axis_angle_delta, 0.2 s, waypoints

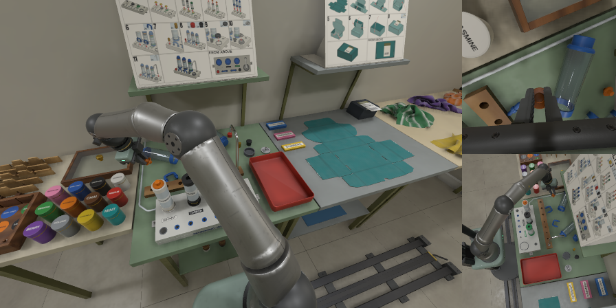R 597 332 90, 25 -20 -95, 92 -24 30, 14. Base. Camera 12 128 604, 70 -20 -69, -28 -96 0

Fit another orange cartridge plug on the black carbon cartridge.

position: -2.8 -2.3 4.4; rotation: 0.98 -0.07 -0.18 7.4; gripper: 0.7
base: 0.0 0.0 0.0
